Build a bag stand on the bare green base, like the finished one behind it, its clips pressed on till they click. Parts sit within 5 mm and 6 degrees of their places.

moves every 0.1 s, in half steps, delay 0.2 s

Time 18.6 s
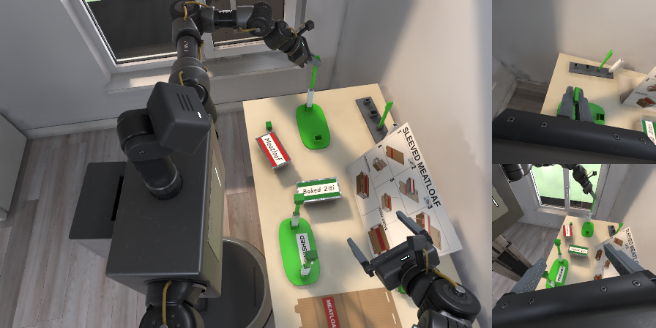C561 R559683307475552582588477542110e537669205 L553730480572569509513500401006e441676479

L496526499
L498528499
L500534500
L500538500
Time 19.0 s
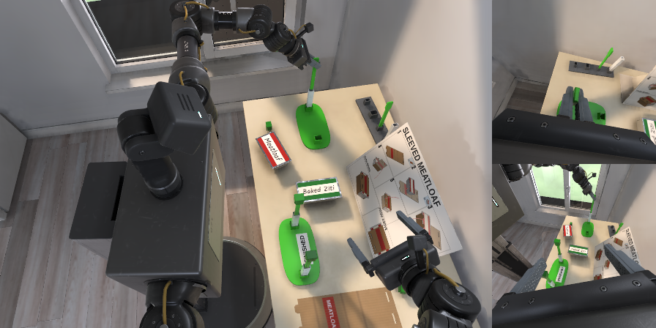C561 R559683307475552582588477542110e537669205 L552734480572569509512500401006e441676479

L500540500
L498536499
L498522499
hold
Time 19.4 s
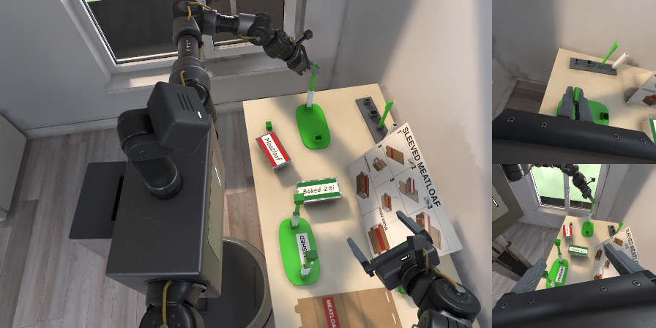C561 R560683307475552582588477542110e537669205 L553741480572569509512500401006e443676479

hold
L500502500
hold
L500502500501500503533
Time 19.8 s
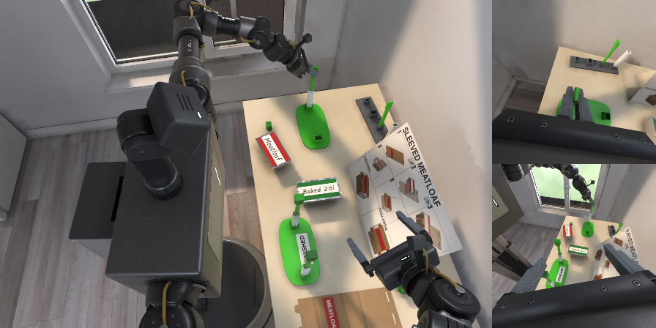C561 R559683307475552582588477542110e537669205 L552743480572569509512500401006e443676479

hold
hold
L500502500500500500500
L500500500
hold
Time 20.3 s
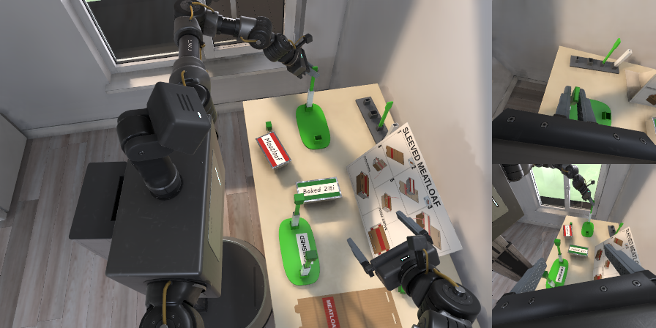C561 R560683307475552582588477542110e537669205 L552743480571570509512500401028e443676479

L492488499
L482472498
L473444493e462508493
L468416487
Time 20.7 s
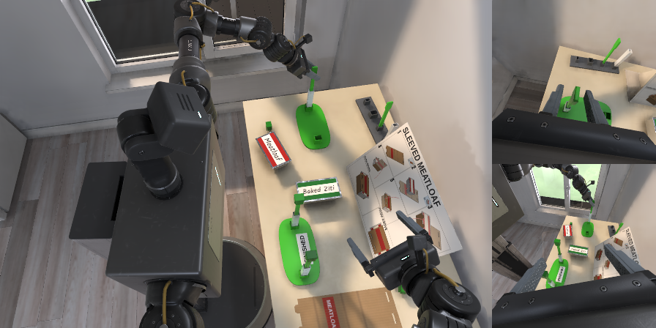C561 R560683307475552582588477542110e537669205 L552742480571569509512500401039e441676479

L488406473500498500500
L527422459
L568456443499498502500
L592498436499496502500
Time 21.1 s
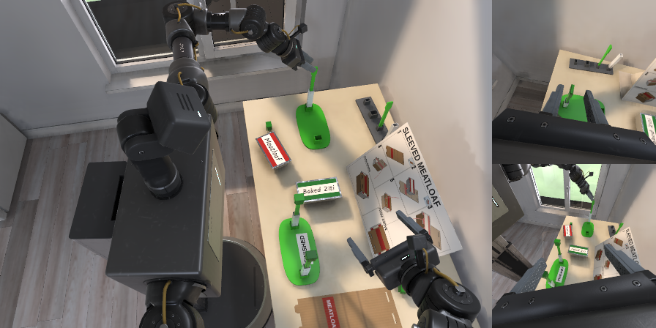C561 R559683307475552582588477542110e537669205 L549725475572569510513500401039e438676479

L596532431
L590548436
L586552434500498500500
L583554436500496500500
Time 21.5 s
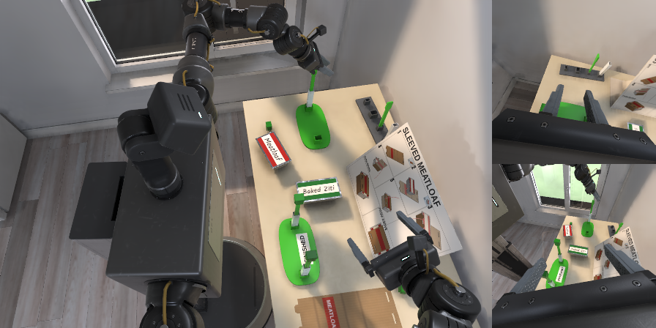C561 R560683307475552582588477542110e537669205 L565727464571570511515500401039e461673480

L583556436
L585556436500496500500e617504466
L587558437e615510461
L587554437500498500500
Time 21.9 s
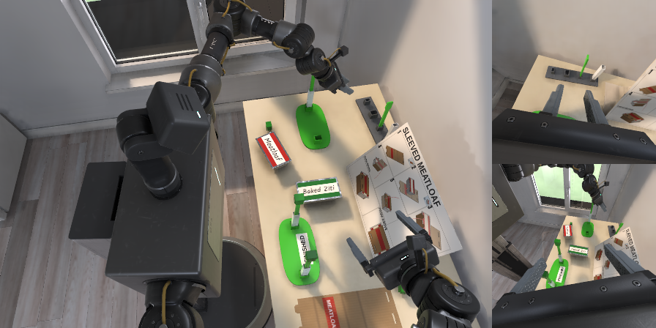C561 R559683307475552582588477542110e537669205 L582738452570570512517500401039e484674476

L585560438500498500500
L586560441500496500500
L583562448
L582560458502498501500
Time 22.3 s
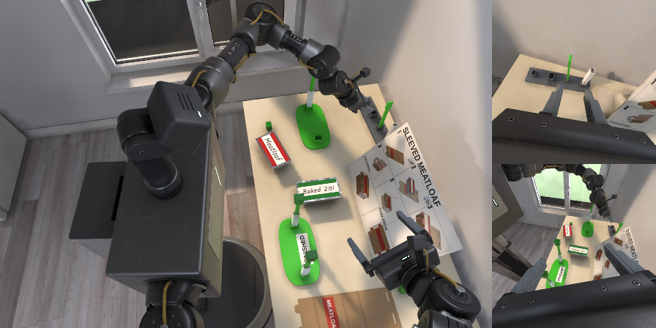C561 R559683307475552582588477542110e537669205 L601751438569571513519500402039e506679466

L569552473502498501500
L549540487500498500500
L528526499
hold
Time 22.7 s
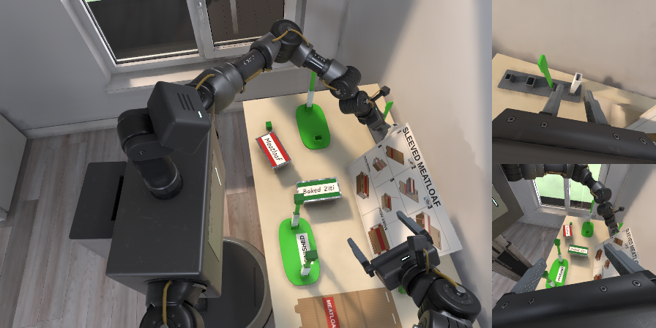C561 R560683307475552582588477542110e537669205 L614761432569571515520501402039e519685454

hold
hold
hold
L510510501
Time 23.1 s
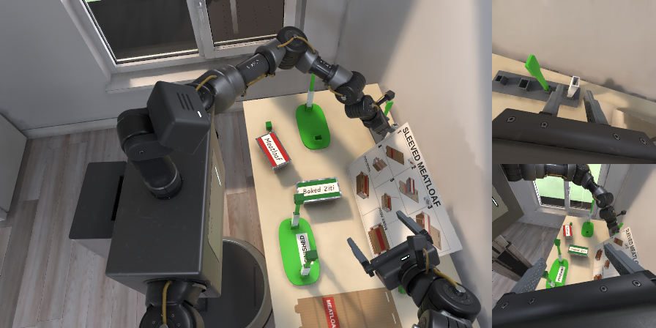C561 R559683307475552582588477542110e537669205 L617763432569571515521500402039e520686453

L521520505
L533534507e527516469
L541540510501500498500
L535536508
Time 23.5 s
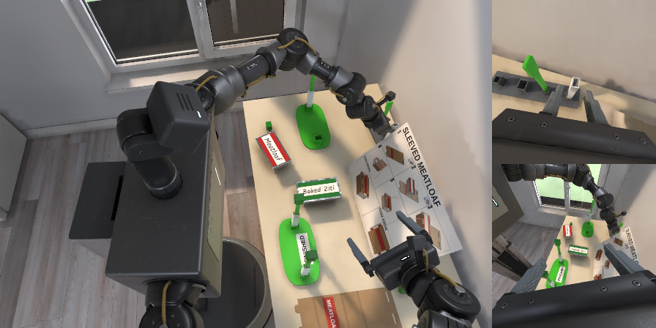C561 R559683307475552582588477542110e537669205 L620767433569571515521500402039e523688450

L523526506
L510510501
hold
hold
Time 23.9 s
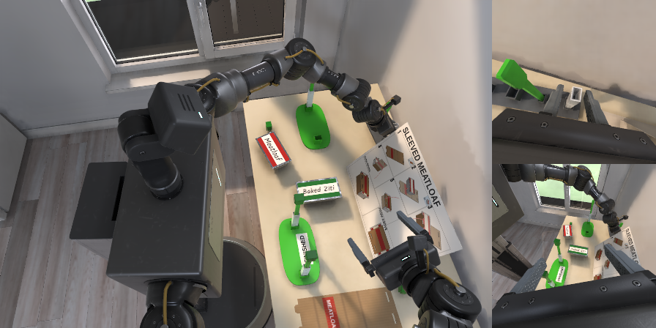C561 R560683307475552582588477542110e537669205 L626773434569570515521500402039e527692445

L500500500
hold
hold
L500500500500500500461
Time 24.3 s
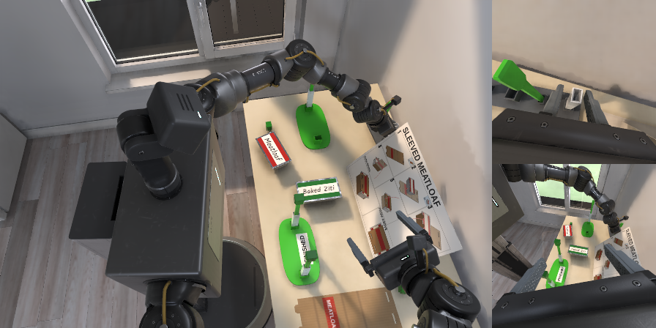C561 R559683307475552582588477542110e537669205 L626772434569570515521500402039e527692445

hold
hold
hold
hold
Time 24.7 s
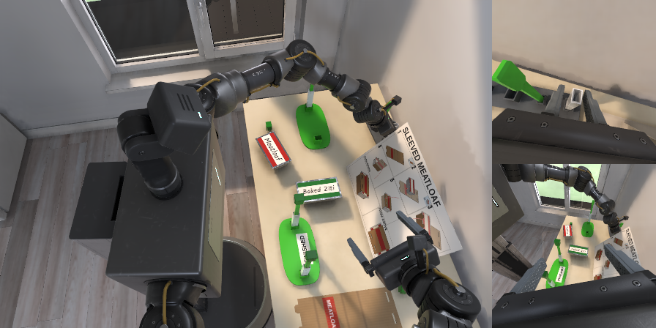C561 R559683307475552582588477542110e537669205 L626772434569570515521500402021e527692445

hold
L498490499
L500472500
L495446502
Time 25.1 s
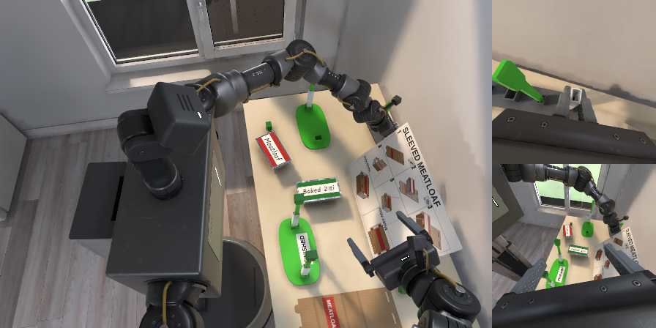C561 R560683307475552582588477542110e537669205 L626772434569570515521500402015e527692445

L485422506
L458422511500502500500
L428444520
L402476526500504500500
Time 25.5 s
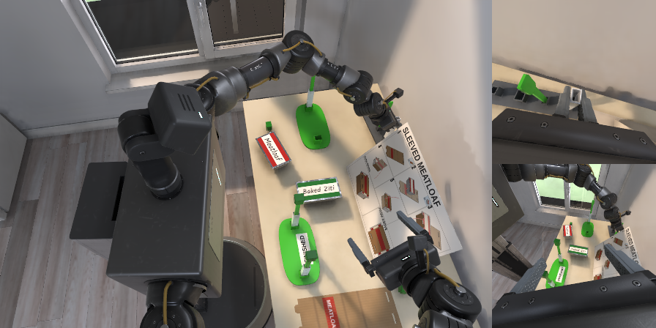C561 R560683307475552582588477542110e537669205 L623759435570570515520500402015e523684452

L391494528
L388502523497504501500e413488563
L387504514497504501500e413488555
L388504506499504502500
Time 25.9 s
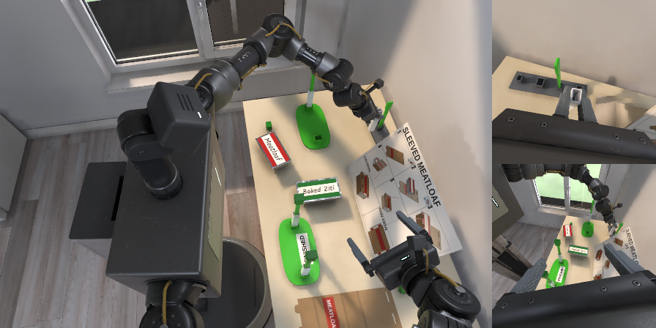C561 R559683308475552582588477542110e537669205 L602756440570570513518500402015e506681465

L386504501500504500500
L387504497500504500500
L384504492500504500500
L391510490499504502500
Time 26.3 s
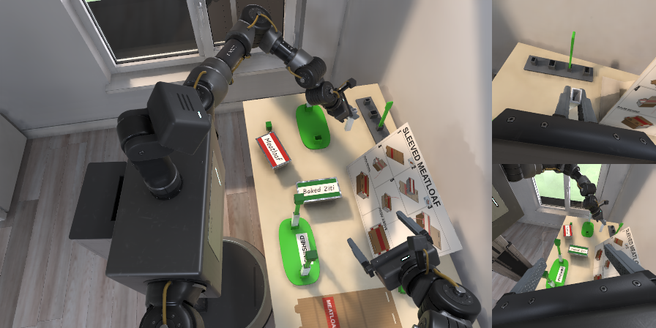C561 R560683307475552582588477542110e537669205 L580757440570570511516500401015e489680474

L402516490499504502500
L427522492
L455528495500502500500
L480526497
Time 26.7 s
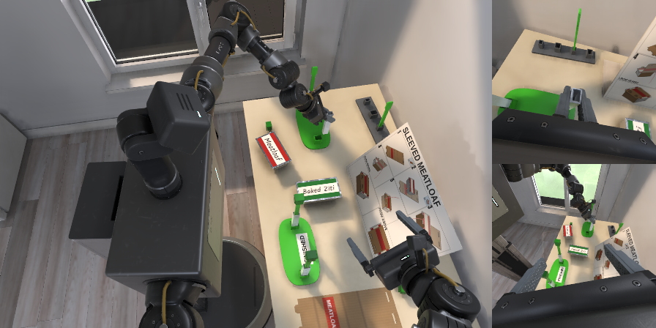C561 R559683307475552582588477542110e537669205 L559760438570571510514500401015e475680478

hold
hold
L500500500
hold
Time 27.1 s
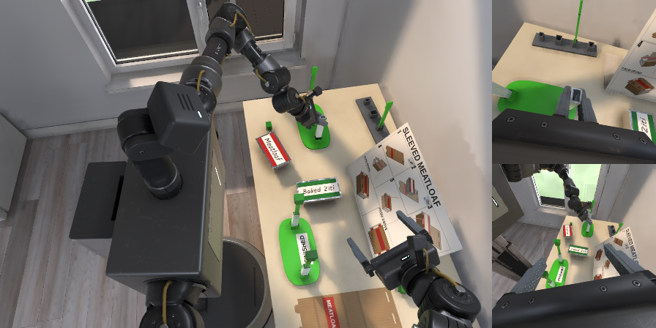C561 R560683307475552582588477542110e537669205 L558763438570571509513500401015e474681478

hold
L498506499501502498500
L498514499
L498522499
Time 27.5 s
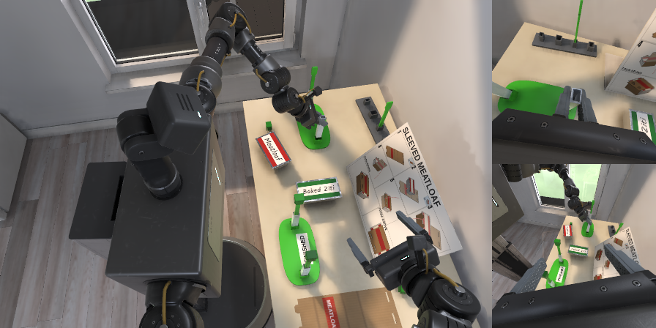C561 R560683307475552582588477542110e537669205 L558763438570570509512500401015e474681478

L500528500
L500530500
L500532500
L500530500
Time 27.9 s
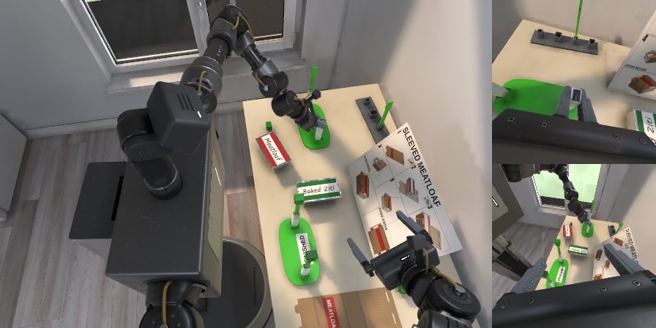C561 R559683307475552582588477542110e537669205 L558768438571570509512500401015e475683478

L500524500
L498512499
hold
hold
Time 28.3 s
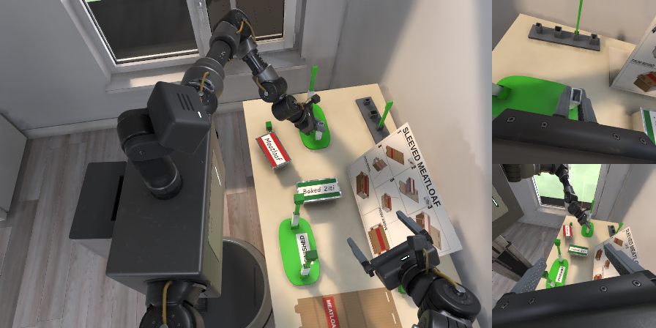C561 R559683307475552582588477542110e537669205 L558773438571570509512500401015e477686477

hold
L500502500500500500517
hold
hold
hold
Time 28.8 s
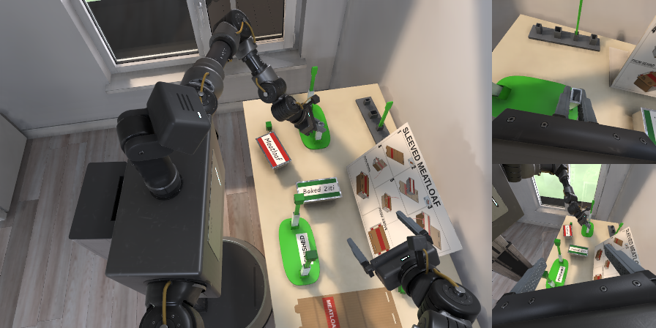C561 R559683307475552582588477542110e537669205 L558773438571569509512500401015e477686477

hold
hold
hold
hold
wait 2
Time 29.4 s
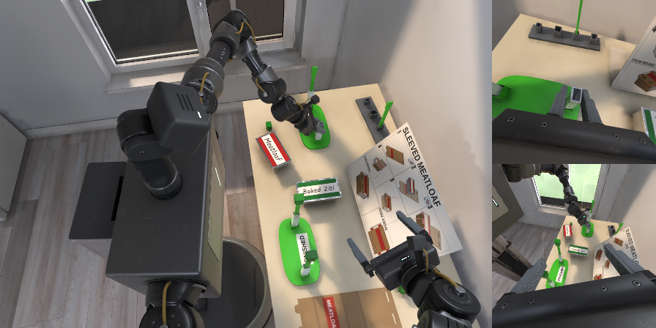C561 R560683307475552582588477542110e537669205 L558773438571570509512500401032e477686477

L498496499
L490482499
L484464499
L491440501
L511426506497498501500
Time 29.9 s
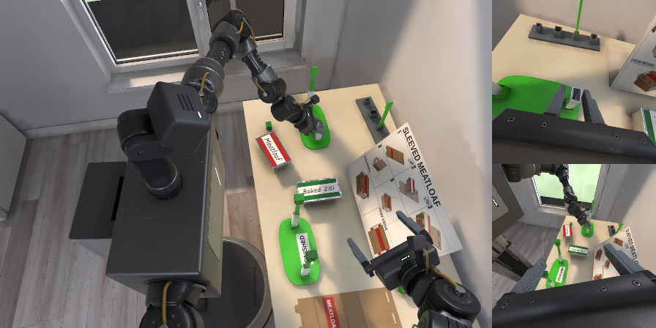C561 R560683307475552582588477542110e537669205 L557771438571570509512500401032e474684478

L550430513497496501500
L584450520497496501500e545482492
L606466524497496501500e567490485
L612474526497496501500e574488481
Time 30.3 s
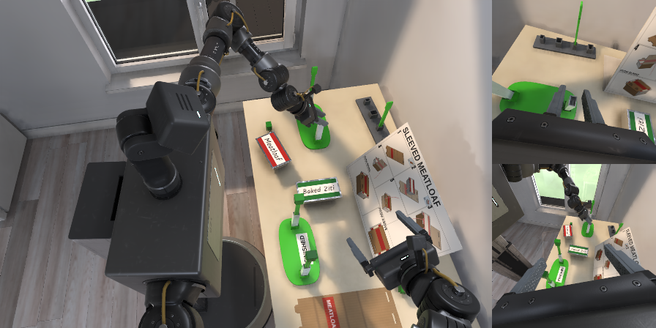C561 R559683307475552582588477542110e537669205 L564757440571570509514499401032e475679478

L612478526497494501500
L610480525
L609484523498496499500
L610490523498496499500
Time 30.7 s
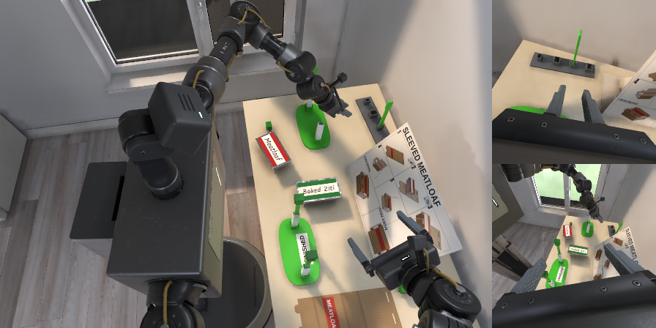C561 R560683307475552582588477542110e537669205 L584753445570571510517497401032e490678474

L605500521498496499500
L593508519498496499500
L565518514
L540518507501498498500
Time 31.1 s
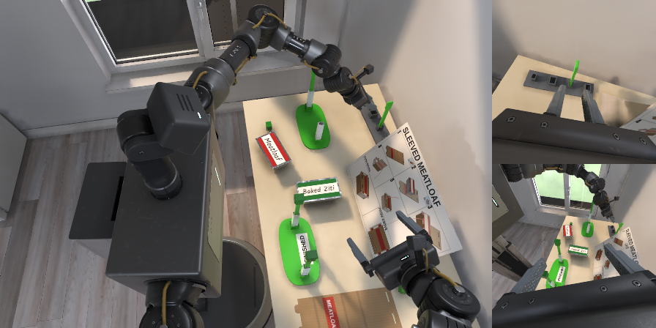C561 R560683307475552582588477542110e537669205 L608752450570571511520495402032e505679466

L518512502
hold
hold
hold
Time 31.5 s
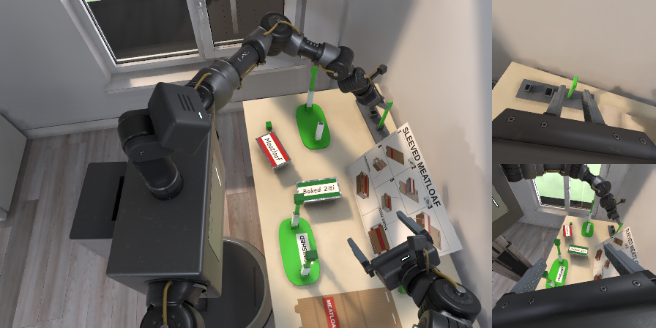C561 R560683307475552582588477542110e537669205 L613754451570570511520495402032e509681463

hold
L508510501
L520522505
L534536505
L540542507
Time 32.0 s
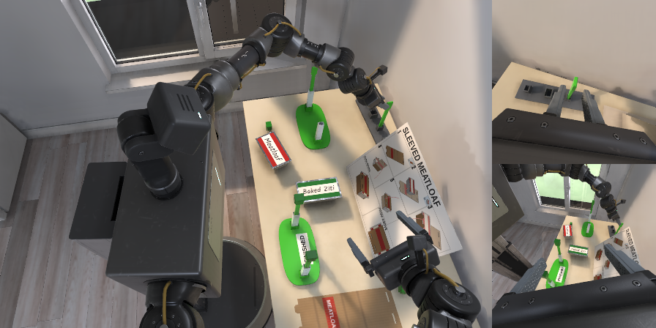C561 R559683307475552582588477542110e537669205 L615756451570570511520495402032e511682462

L534536505
L524524504502498501500
hold
hold
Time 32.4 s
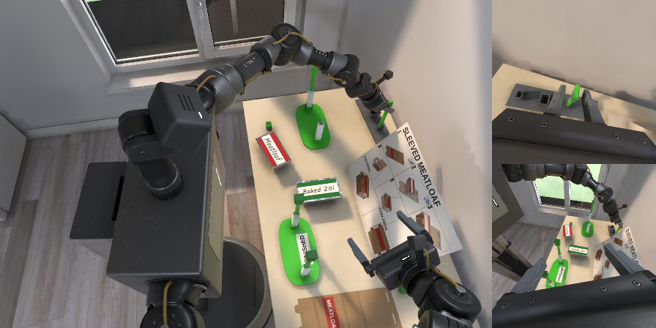C561 R560683307475552582588477542110e537669205 L622764452570571512521496402032e517687456

hold
L500500500
hold
L500500500500500500468
hold
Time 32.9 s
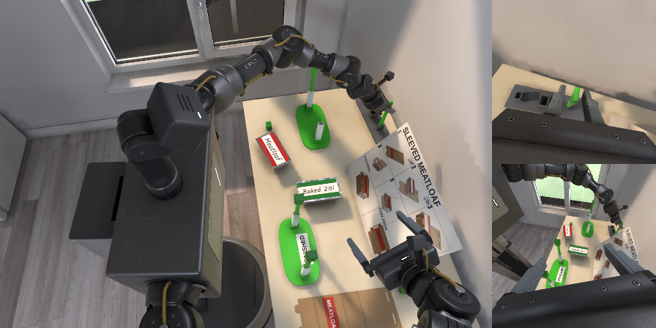C561 R559683307475552582588477542110e537669205 L622764453570570512521496402032e518687456

L500498500
hold
hold
hold
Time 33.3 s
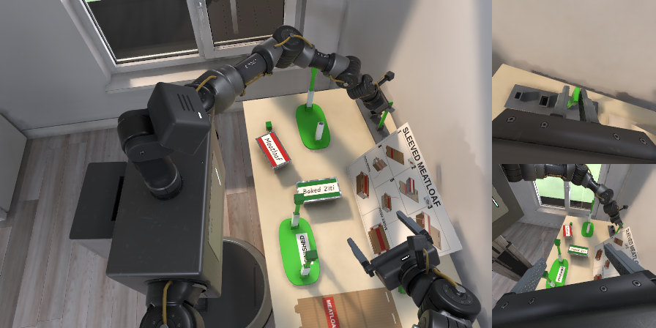C561 R559683307475552582588477542110e537669205 L622764452570570512521496402007e518687456

L499490502
L499470502500500500500e498478506
L497442503e491460514
L492414504500502500500
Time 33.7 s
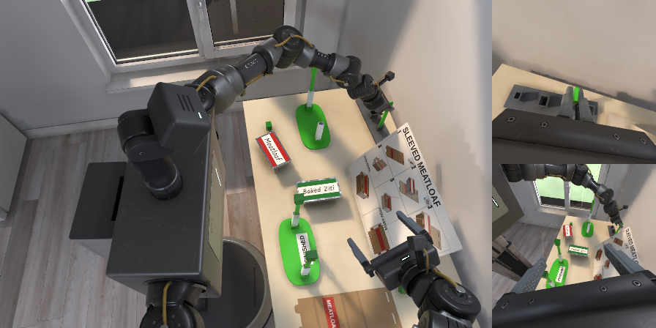C561 R560683307475552582588477542110e537669205 L622762453570571512521496402006e518686456

L473404504
L448406503502504501500
L418428497
L403446488502504501500
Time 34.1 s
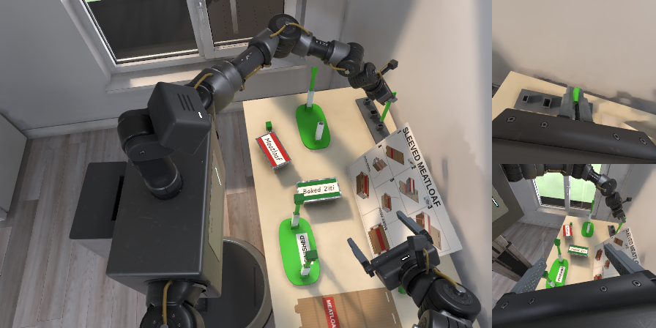C561 R560683307475552582588477542110e537669205 L617744453570570512520497402006e511676462

L393458478500504500500
L391466471501504503500
L392470469501504503500
L391472467501504503500
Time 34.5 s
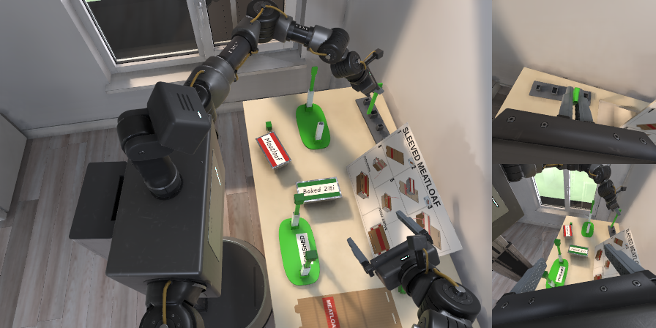C561 R559683307475552582588477542110e537669205 L597735450570570511518498402006e494672472

L393474467500504500500
L390476469502504501500
L394480470502504501500
L400488470501504503500
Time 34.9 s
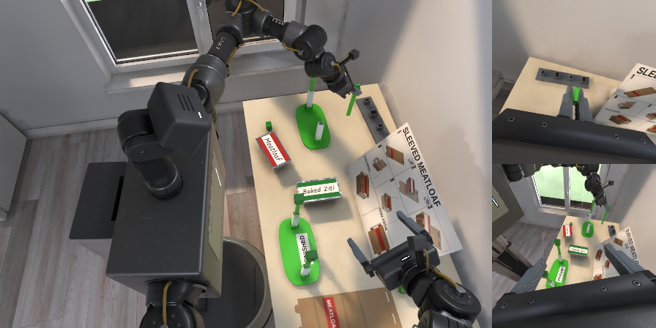C561 R560683307475552582588477542110e537669205 L575729443571570510515499401006e480671477

L420500475
L448514484499502502500
L475518492
L491514497
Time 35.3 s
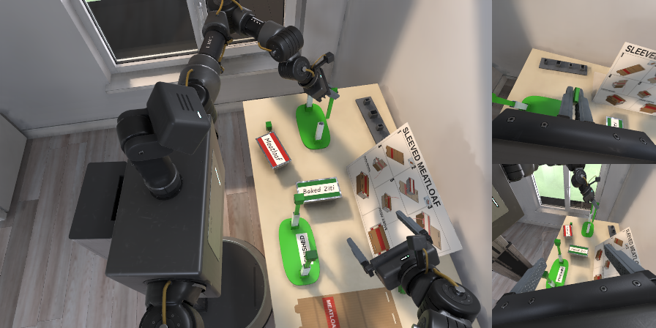C561 R559683307475552582588477542110e537669205 L560728439570570509513500401006e470672479

hold
hold
hold
L498506499502502501500
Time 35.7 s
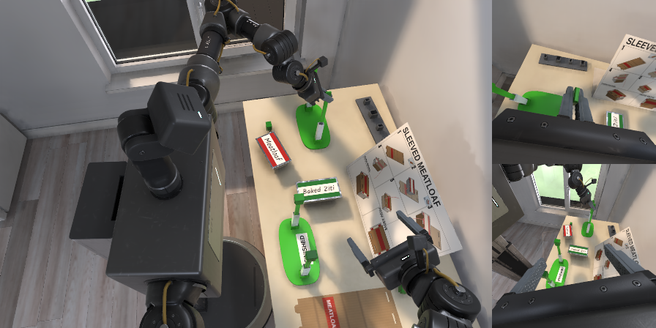C561 R560683307475552582588477542110e537669205 L558730438570571509513499401006e469672479

L496514499503502499500
L498524499
L498528499
L500534500
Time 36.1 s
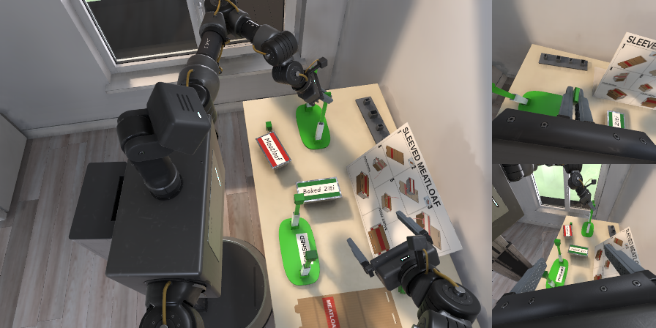C561 R560683307475552582588477542110e537669205 L558732438570570509512500401006e469673479

L498538499
L500540500
L500534500
L500524500
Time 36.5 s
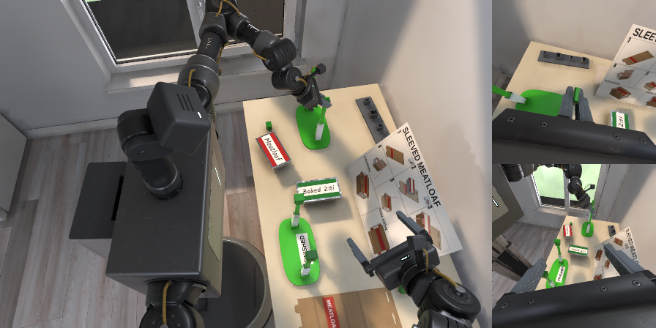C561 R559683307475552582588477542110e537669205 L558739438571570509512500401006e469674479

L498508499
hold
hold
hold
